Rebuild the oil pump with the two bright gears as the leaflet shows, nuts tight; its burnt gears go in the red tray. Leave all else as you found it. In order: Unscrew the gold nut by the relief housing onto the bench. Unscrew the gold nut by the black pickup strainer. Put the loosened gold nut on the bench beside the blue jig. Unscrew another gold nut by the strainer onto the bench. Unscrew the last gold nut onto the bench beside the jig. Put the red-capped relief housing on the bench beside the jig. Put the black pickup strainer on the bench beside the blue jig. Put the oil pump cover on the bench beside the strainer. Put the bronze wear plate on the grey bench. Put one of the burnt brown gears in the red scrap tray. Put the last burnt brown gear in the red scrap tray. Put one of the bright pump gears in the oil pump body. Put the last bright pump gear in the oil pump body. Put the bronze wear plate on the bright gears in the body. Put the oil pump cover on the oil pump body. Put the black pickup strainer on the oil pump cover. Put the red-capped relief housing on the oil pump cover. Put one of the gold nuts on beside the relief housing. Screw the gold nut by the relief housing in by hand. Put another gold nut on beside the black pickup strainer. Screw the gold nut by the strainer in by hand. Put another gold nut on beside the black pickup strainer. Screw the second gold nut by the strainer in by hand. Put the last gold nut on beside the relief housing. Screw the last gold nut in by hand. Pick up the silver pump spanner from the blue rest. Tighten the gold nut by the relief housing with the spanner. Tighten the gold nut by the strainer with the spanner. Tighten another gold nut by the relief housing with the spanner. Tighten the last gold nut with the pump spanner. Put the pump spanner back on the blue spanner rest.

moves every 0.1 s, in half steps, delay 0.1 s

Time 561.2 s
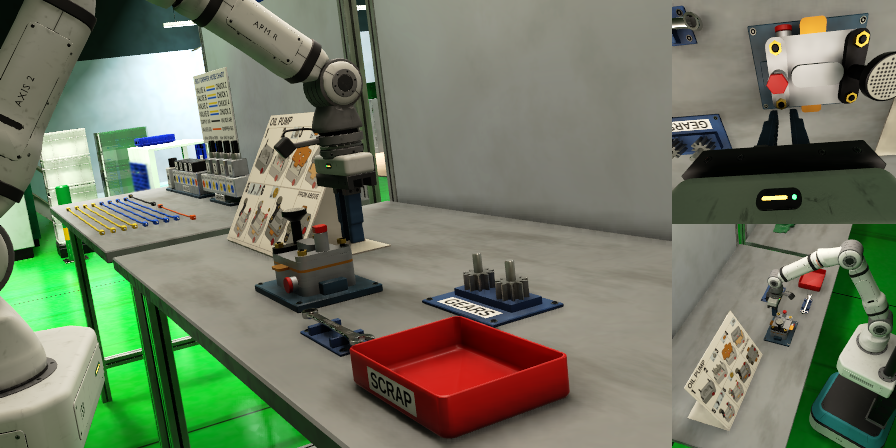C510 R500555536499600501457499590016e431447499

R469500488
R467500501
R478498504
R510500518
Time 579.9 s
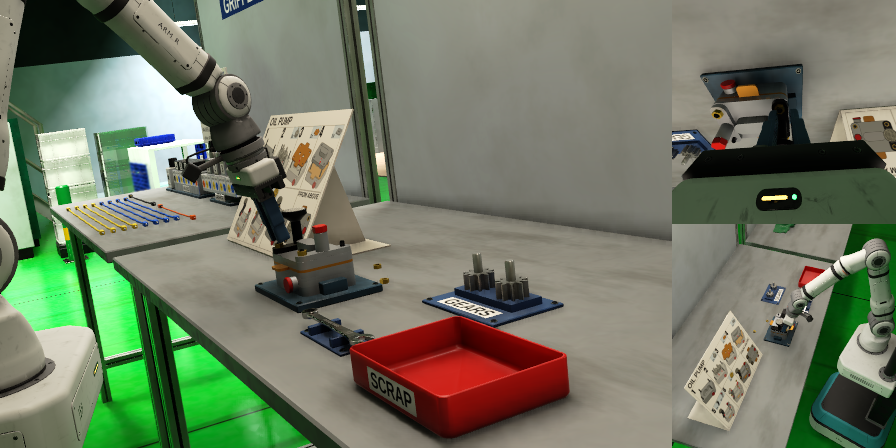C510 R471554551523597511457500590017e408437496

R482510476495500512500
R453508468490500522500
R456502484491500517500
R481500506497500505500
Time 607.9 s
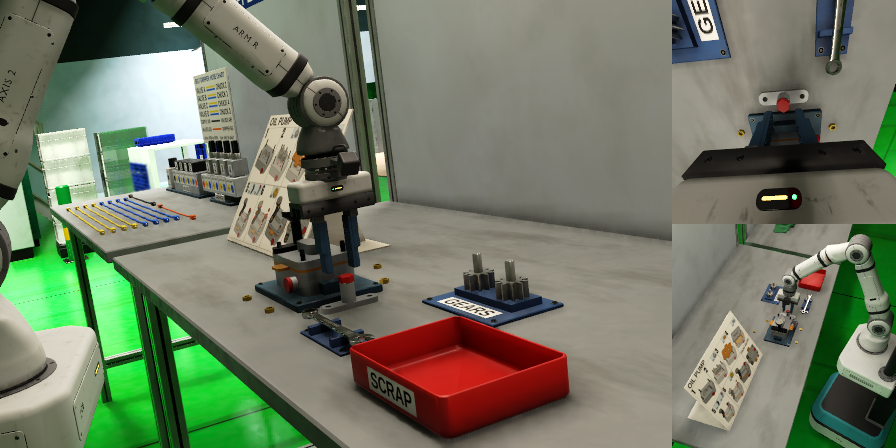C510 R493558521500600500410500457039e426442492

R466448575500500500505
R465452577
R465450577501500502506
R465450577
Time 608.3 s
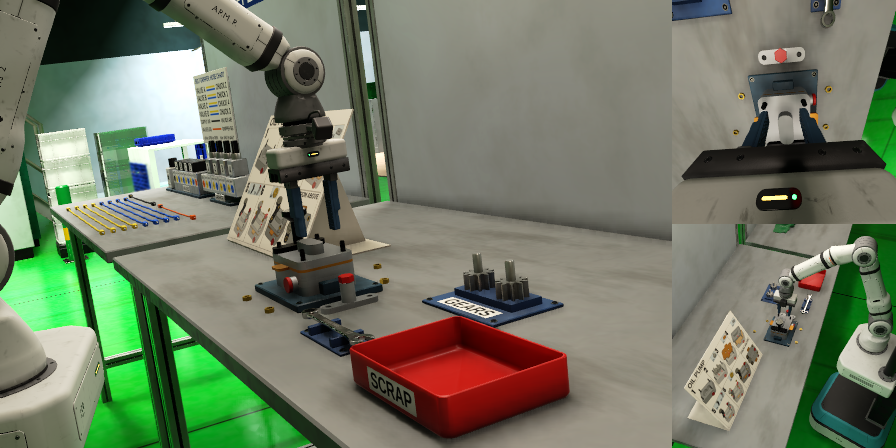C510 R485547537500600500410500457050e418440495

R466454575501500502503
R467470566
R474490554
R485514534502500499500
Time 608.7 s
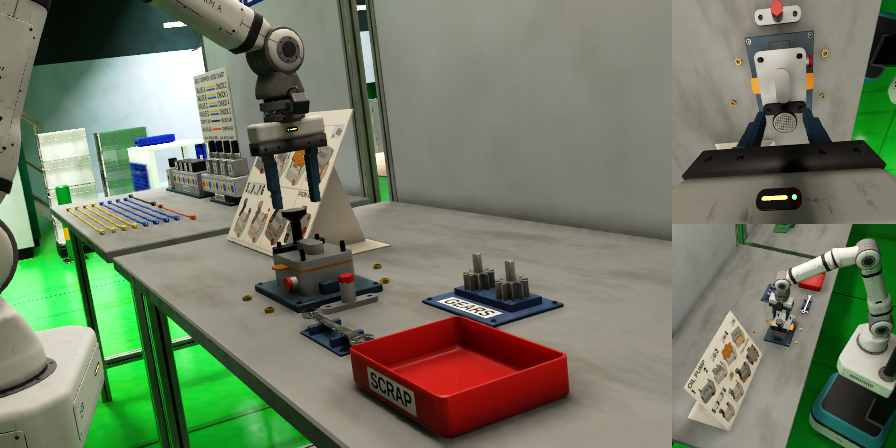C510 R478540551499600500410499457053e415440499

R495532512
R498530501
R500518500
hold
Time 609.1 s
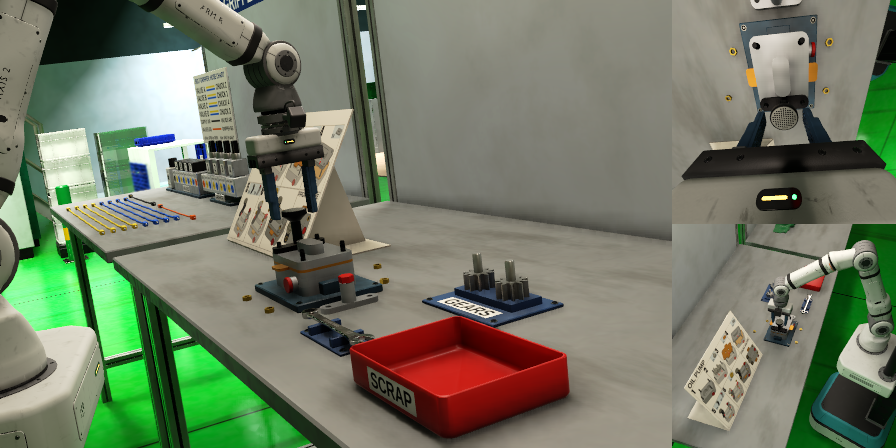C510 R477546553500600501410500457053e416441501

hold
R500500500500500500460
R500500500500500500460
R500500500500500500460
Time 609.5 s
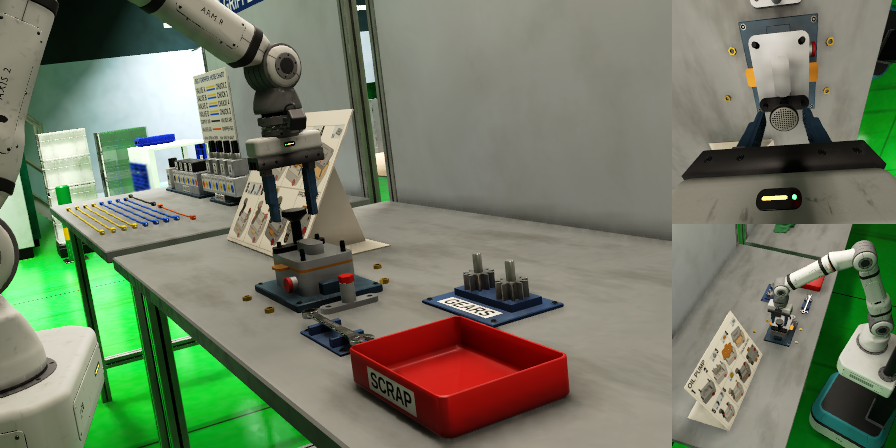C510 R477546553500600501410500457044e416441501

R500500500500500500460
R500500500500500500490
R500500500500500500490
R500500500500500500490
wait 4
R500490500
R500480500
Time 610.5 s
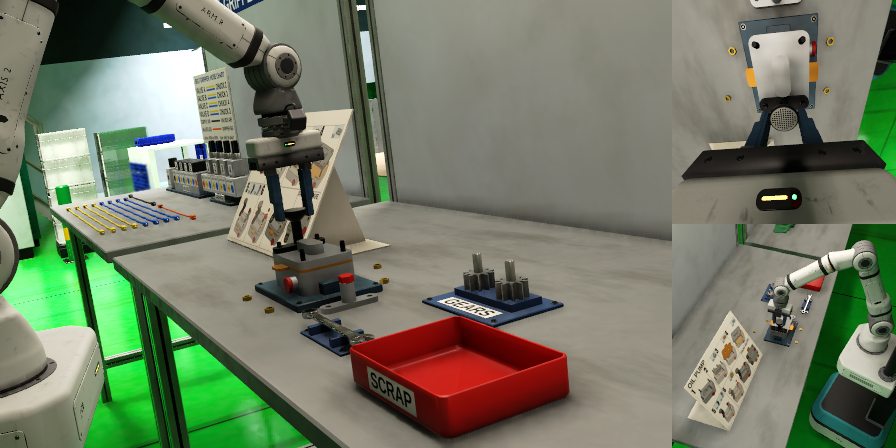C510 R477545553500600501410500457038e416441501

R498462501
R497452505
R494464514
R487492527
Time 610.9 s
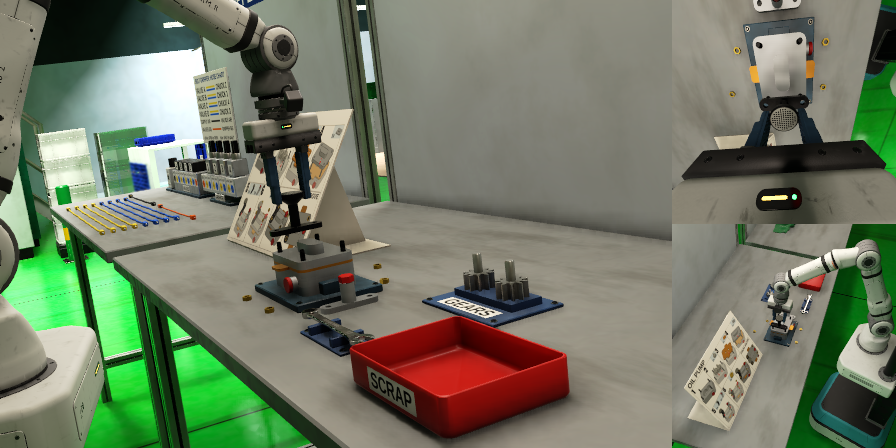C510 R476538554500600501410500457038e414440499

R483534541
R477566549
R476580551
R477578549
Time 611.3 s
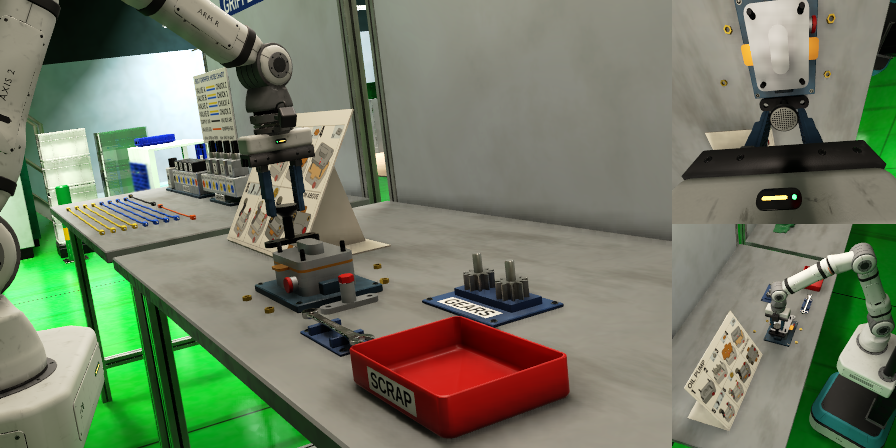C510 R472549563500600500410500457038e417443507

R480566537
R485552527
R490532515
R495518506
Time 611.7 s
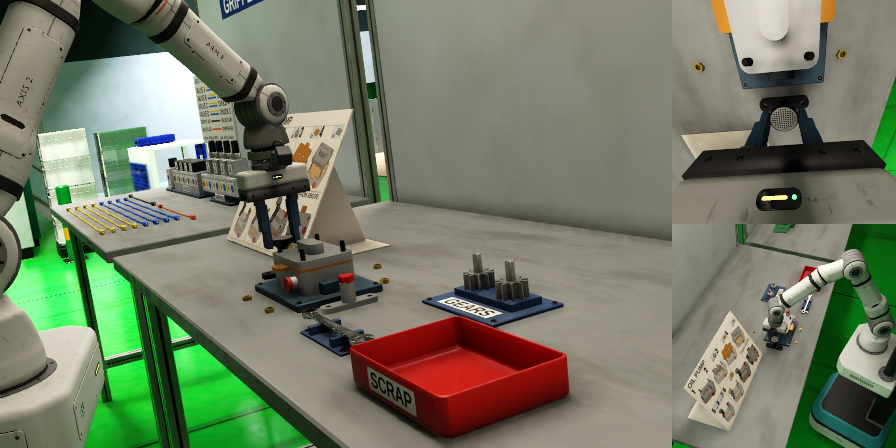C510 R469561570500600500410500457038e420447514

hold
R500502500500500500510
R500500500500500500509
hold
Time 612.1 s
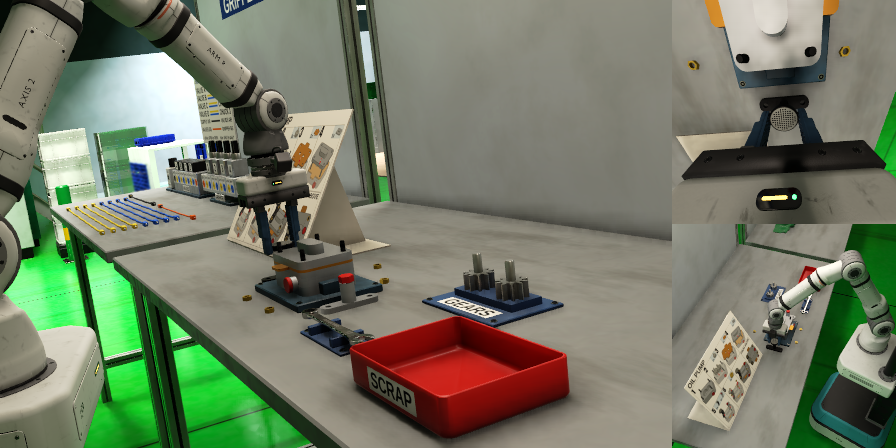C510 R469562570500600500410500457047e420448515

R500500500
hold
hold
R501482498
R503462491
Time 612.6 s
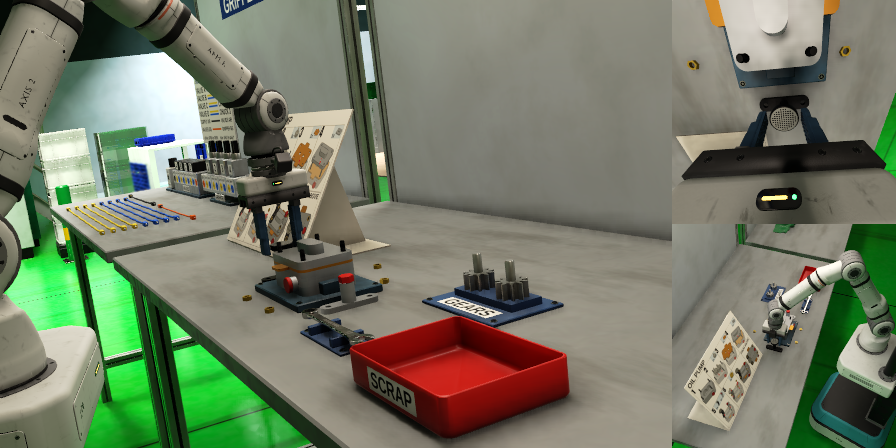C510 R469561570500600500410500457047e420447514

R513452473
R522454454500500500496
R533470430
R539486413500500500496
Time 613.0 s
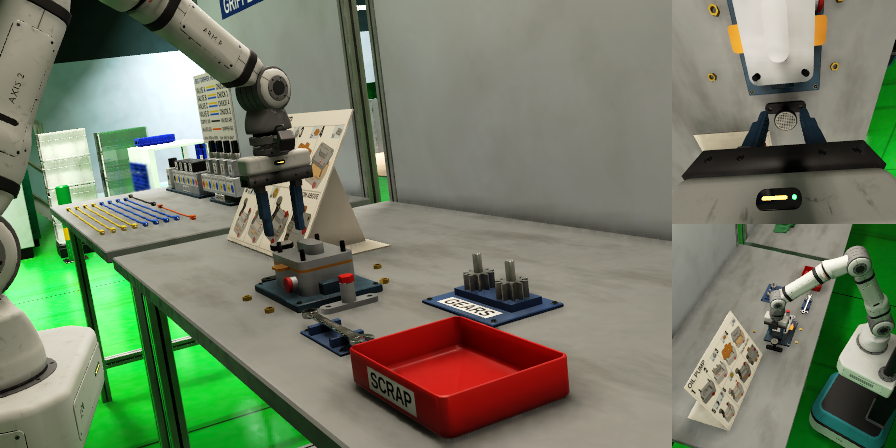C510 R473552561500600501410500457043e418443506

R543496406
R542502410
R529516437
R516530468
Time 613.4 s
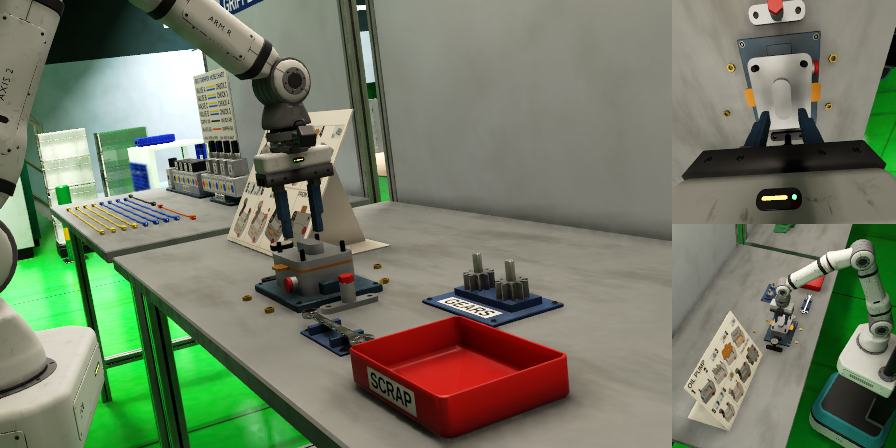C510 R482553543500600502410500457040e420442499

R503530491
R499518498
R500506500
R500502500
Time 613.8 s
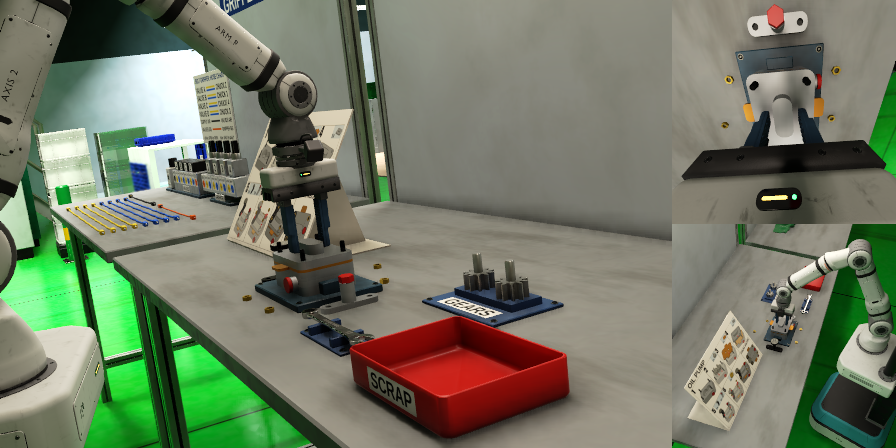C510 R482557542500600501410500457040e422443500

hold
R500500500500500500460
hold
hold
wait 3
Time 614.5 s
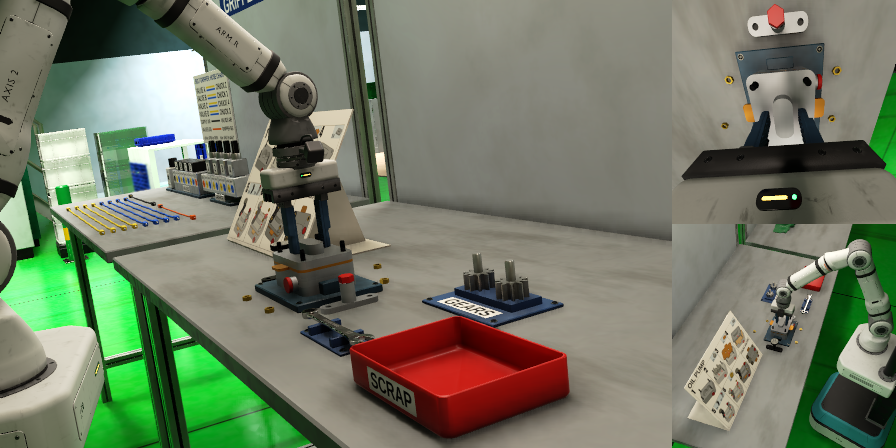C510 R482557542500600501410500457035e422443500

hold
hold
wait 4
R500490500
R500480500
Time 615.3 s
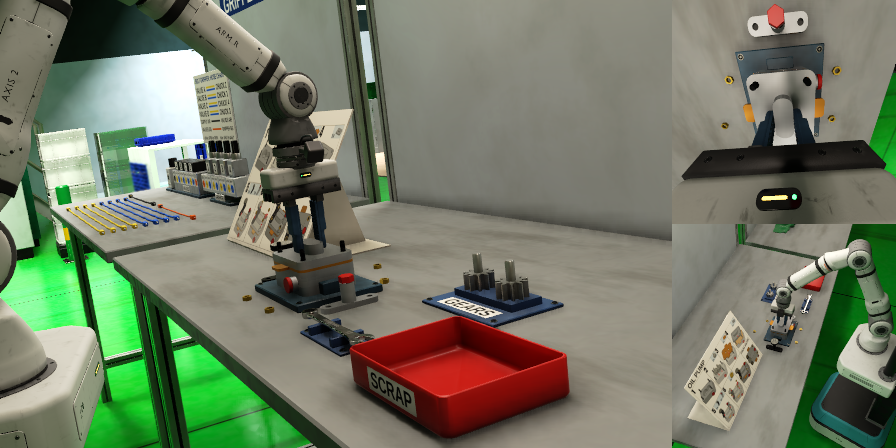C510 R482557542500600501410500457026e422443500

R500464500
R498450501
R492438507
R479440515
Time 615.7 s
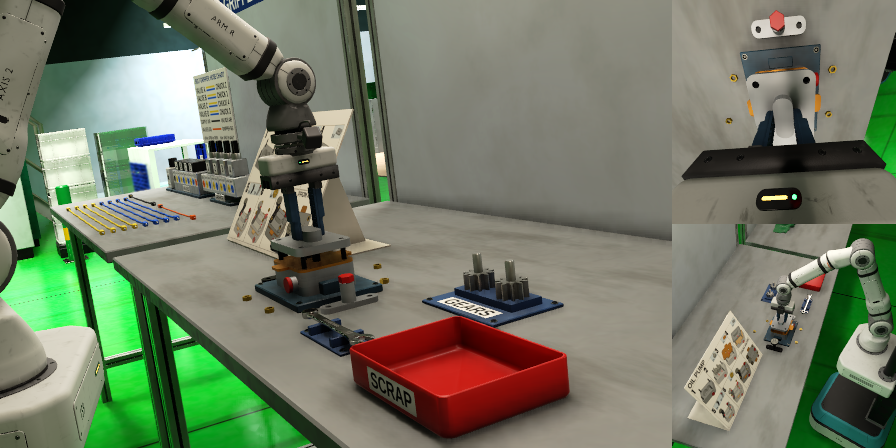C510 R482549542500600501410500457026e417440497

R456462528
R435488540
R419510551
R410520556
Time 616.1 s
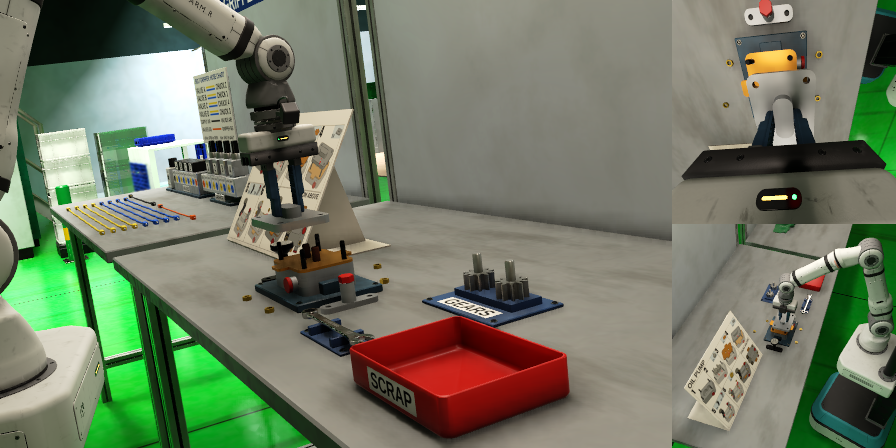C510 R471544549500600501410500457026e410438497

R409524558
R409526558
R416532554
R424542548
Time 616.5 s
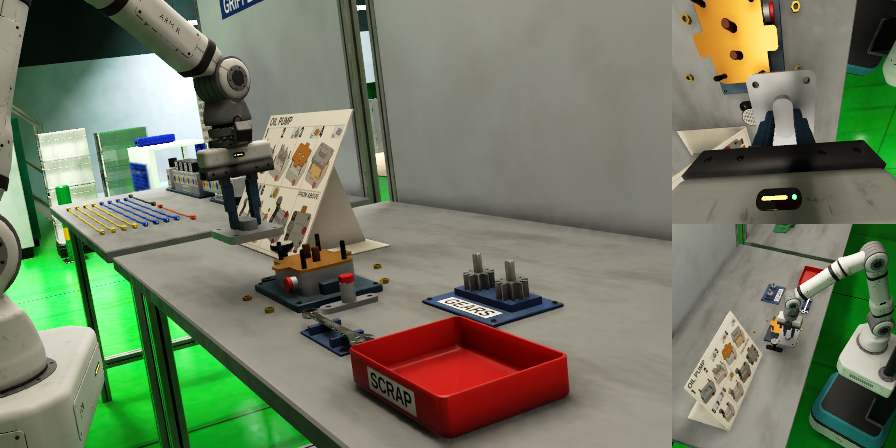C510 R452550561500600500410500457026e405438502

R440556537
R457568525
R477568513
R489560505
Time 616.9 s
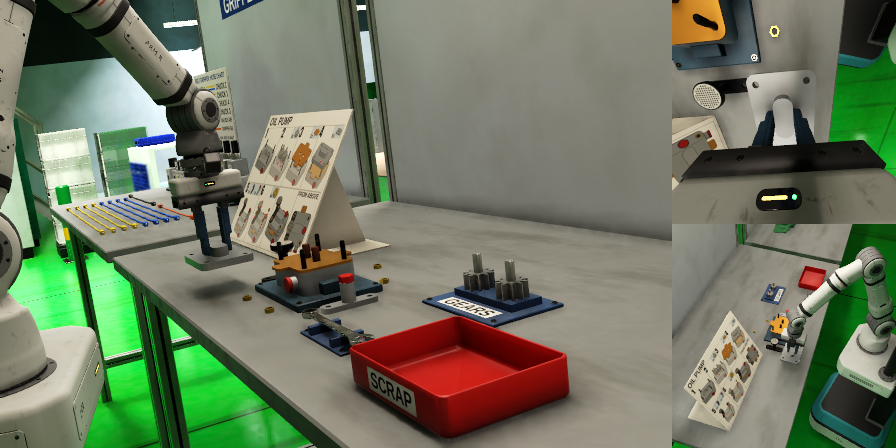C510 R441562568500600500410500457026e406441511

R496538501
R498518501
R500506500
R499502498500500500510
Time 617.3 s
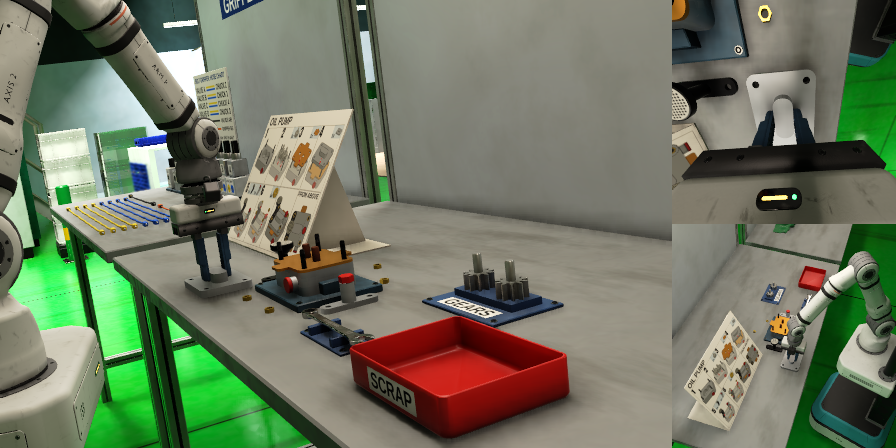C510 R440570568500600501410500457026e408443514

R499500498500500500509
hold
R500500500
hold
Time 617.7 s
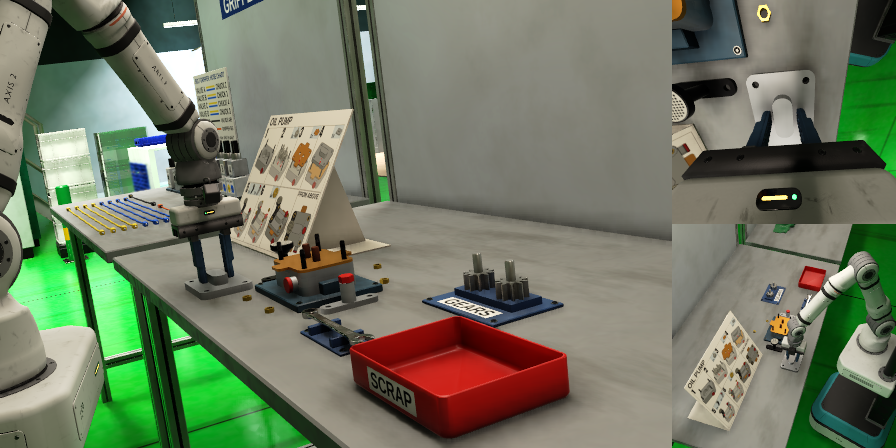C510 R440570568500600501410500457035e408443514

hold
hold
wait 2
R500476500
R502452499500500500503
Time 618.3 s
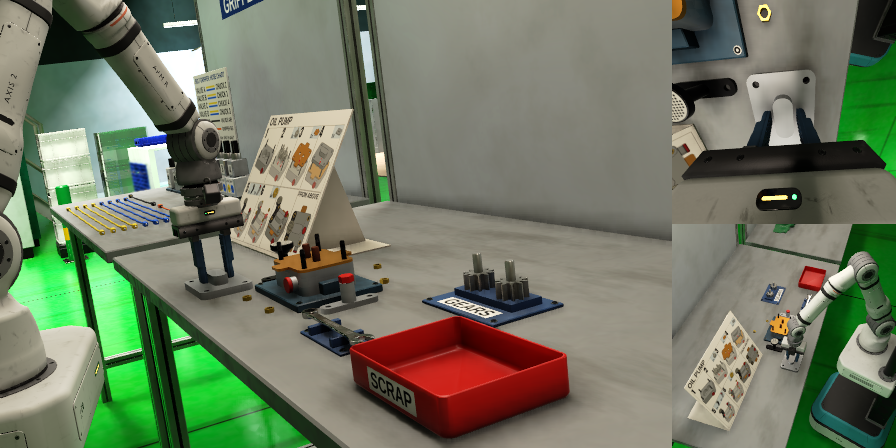C510 R440569568500600500410500457035e407443513

R509430495
R518424490500500500513
R533432484
R545450476500500500517
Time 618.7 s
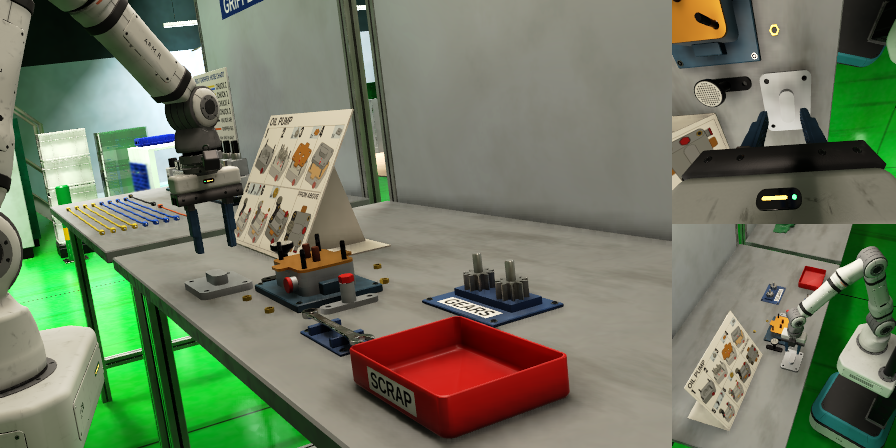C510 R444554566500600501410500457048e404439505

R562470469
R574486461498500501522
R582494459
R584498458500500500523
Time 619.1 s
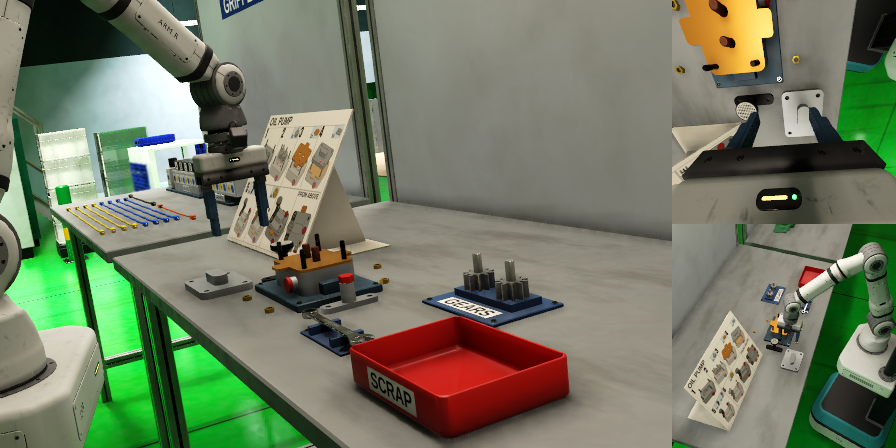C510 R459550559499600501410499457078e409439502

R583498457
R579502458499500498515
R567518465
R551536474
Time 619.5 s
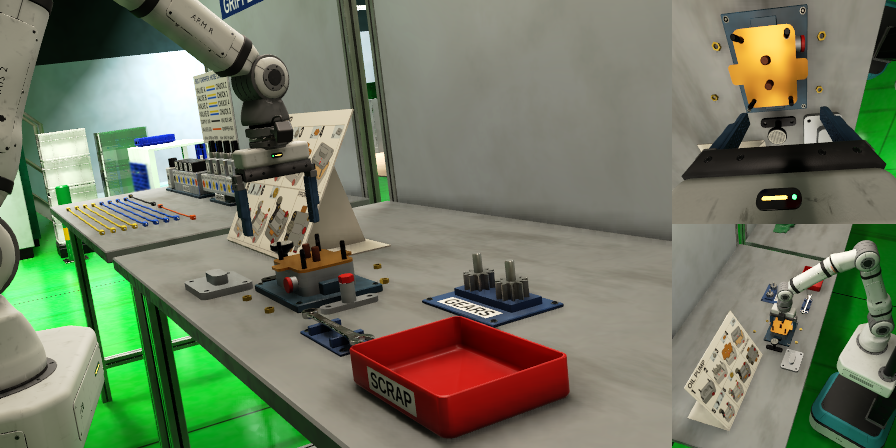C510 R475551551499600501410500457102e416441501

R528550483
R512552492
R503540497
R500524500
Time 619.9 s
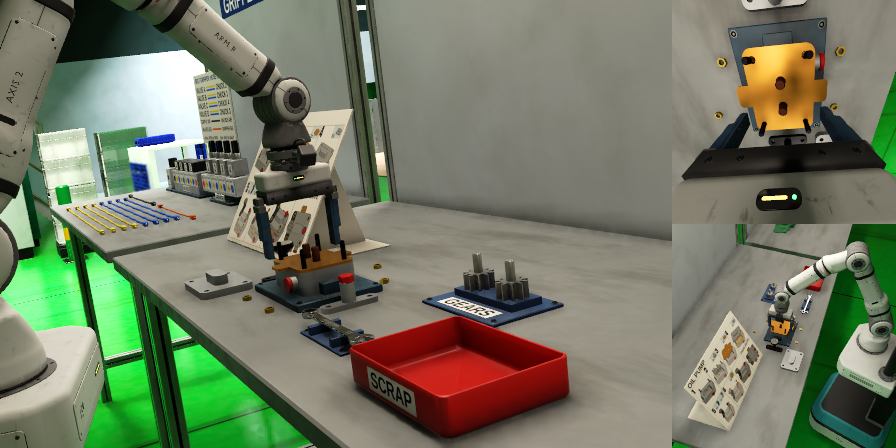C510 R479561548500600501410500457102e423444504

hold
hold
hold
R500500500500500500460
R500500500500500500460
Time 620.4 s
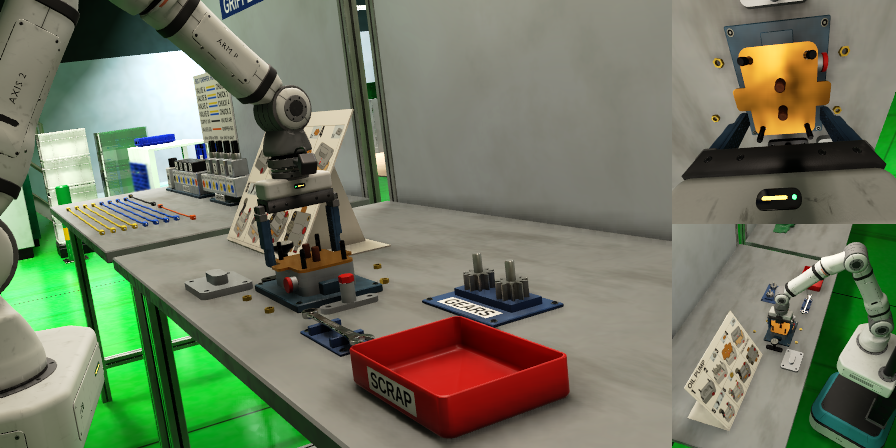C510 R479562548500600501410500457102e423445504

R500500500500500500460
R500500500500500500460
R500500500500500500460
R500500500500500500490
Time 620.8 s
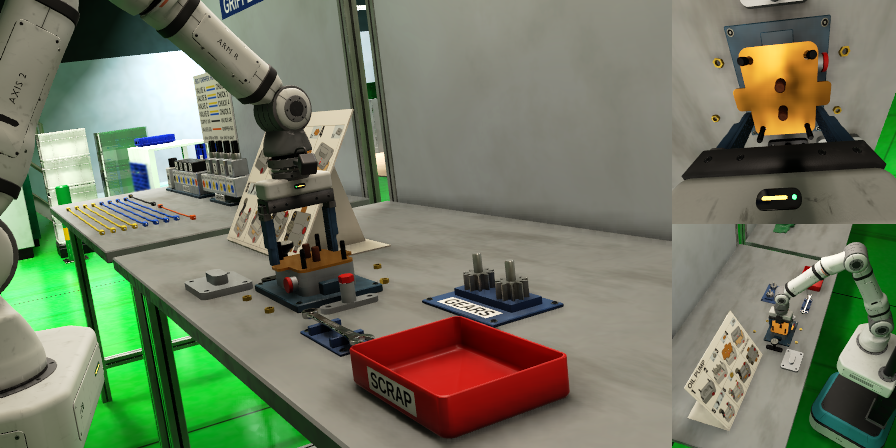C510 R479562548500600501410500457089e423445504

R500500500500500500490
R500500500500500500490
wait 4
R500492500
R500484500
R500470500
R500458500
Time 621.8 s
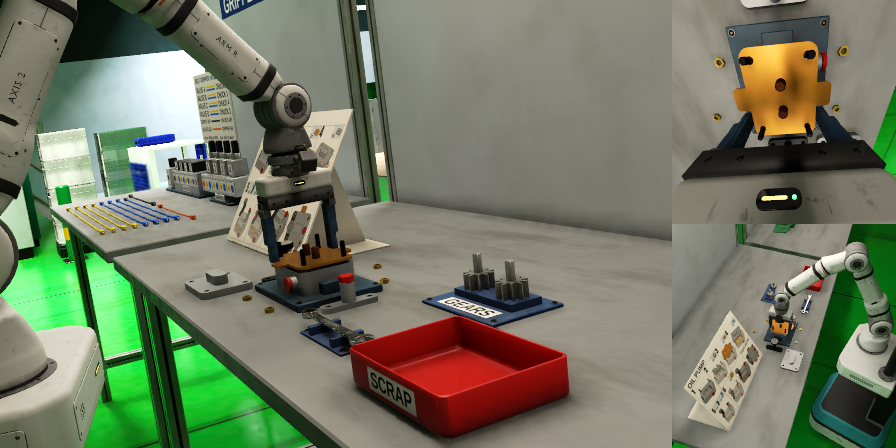C510 R479559548500600501410500457089e422444503

R502444499
R504438501498500501500
R514442504
R526454509
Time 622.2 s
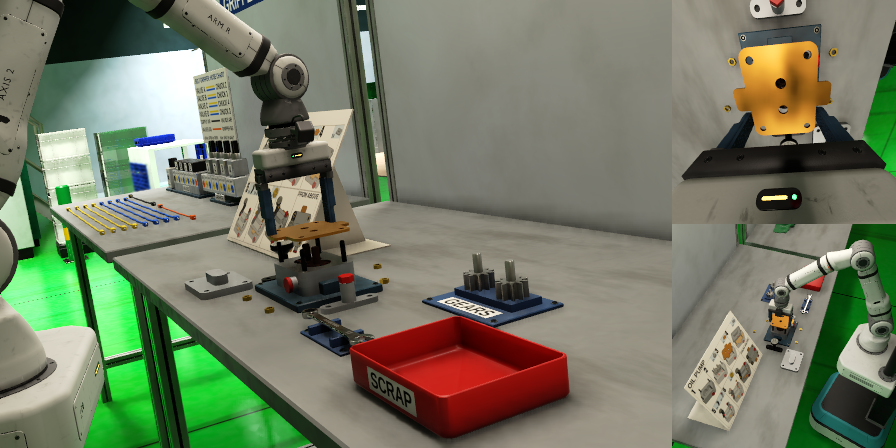C510 R480547549499600501410500457089e418441500

R543476512
R557498516
R569524521
R578540525
